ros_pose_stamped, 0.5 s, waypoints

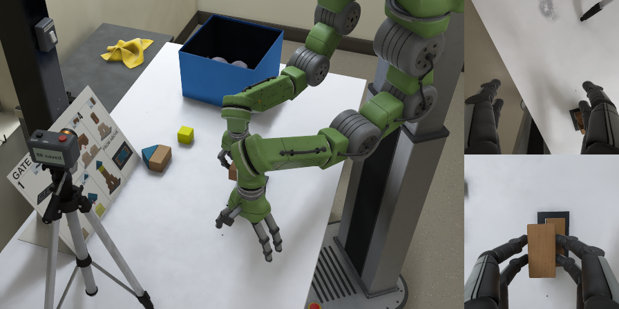R 374 -67 109, -10 -17 -98, -81 58 -2, 38, tips 18 -26 147, 18 27 146, -18 27 146, -18 -27 147. L 479 313 249, 0 0 -100, 54 -84 0, 126, tips 18 74 147, 18 -74 147, -18 -74 147, -18 74 147. Base. Camera 786 1124 1297, -23 -70 -67, -95 30 1
right_pose: {position: {x: 0.3739, y: -0.0675, z: 0.1087}, orientation: {x: 0.455, y: -0.885, z: 0.054, w: 0.086}}
right_gripper: {position: 0.0377}
right_thumb: {thumb_x: 0.0184, thumb_y: -0.0265, thumb_z: 0.1465}
right_index: {index_x: 0.0184, index_y: 0.0272, index_z: 0.1463}
right_middle: {middle_x: -0.0184, middle_y: 0.0271, middle_z: 0.1463}
right_ring: {ring_x: -0.0184, ring_y: -0.0266, ring_z: 0.1467}
left_pose: {position: {x: 0.4790, y: 0.3129, z: 0.2494}, orientation: {x: 0.960, y: 0.279, z: 0.000, w: 0.002}}
left_gripper: {position: 0.1261}
left_thumb: {thumb_x: 0.0184, thumb_y: 0.0740, thumb_z: 0.1466}
left_index: {index_x: 0.0184, index_y: -0.0741, index_z: 0.1465}
left_middle: {middle_x: -0.0184, middle_y: -0.0741, middle_z: 0.1465}
left_ring: {ring_x: -0.0184, ring_y: 0.0741, ring_z: 0.1465}
base: {forward: 0.0000, left: 0.0000, turn_left: 0.000}

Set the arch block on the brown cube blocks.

right_pose: {position: {x: 0.3500, y: -0.0450, z: 0.1011}, orientation: {x: 0.454, y: -0.885, z: 0.050, w: 0.090}}
right_gripper: {position: 0.0227}
right_thumb: {thumb_x: 0.0184, thumb_y: -0.0146, thumb_z: 0.1431}
right_index: {index_x: 0.0184, index_y: 0.0105, index_z: 0.1411}
right_middle: {middle_x: -0.0184, middle_y: 0.0105, middle_z: 0.1411}
right_ring: {ring_x: -0.0184, ring_y: -0.0087, ring_z: 0.1413}
left_pose: {position: {x: 0.4789, y: 0.3129, z: 0.2495}, orientation: {x: 0.960, y: 0.279, z: 0.001, w: 0.002}}
base: {forward: -0.0002, left: 0.0000, turn_left: 0.000}
